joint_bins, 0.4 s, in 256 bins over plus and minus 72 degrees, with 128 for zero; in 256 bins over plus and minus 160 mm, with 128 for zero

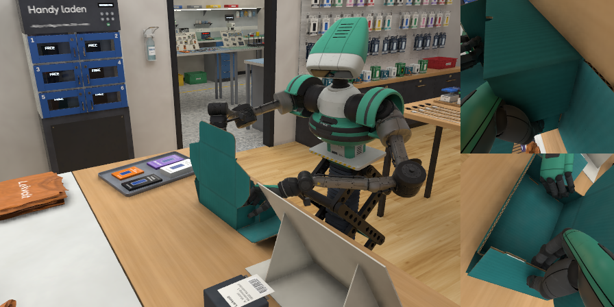R joints 80 21 -54 74 68 -97 -40, 581 -105 136, 4 -41 -91, 17 90 -40, 0, tips 13 33 125, 21 47 123, 4 50 123, -13 52 122, -26 57 110. L joints 47 50 -53 102 59 -28 -66, 608 126 40, 82 1 -57, -2 100 -1, 0, tips 11 -39 123, 21 -52 124, 4 -51 125, -13 -51 122, -28 -51 109. Torso joints 224. Base. Camera 1305 1066 706, -52 -78 -35, -83 56 -2

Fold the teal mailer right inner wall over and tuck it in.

108 155 152 140 154 143 107 16 125 112 133 128 134 130 128 132 129 128 133 128 129 133 129 128 128 128 128 129 128 128 1 128 128 128 128 128 128 128 128 128 128 128 128 128 128 128 128 128 128 128
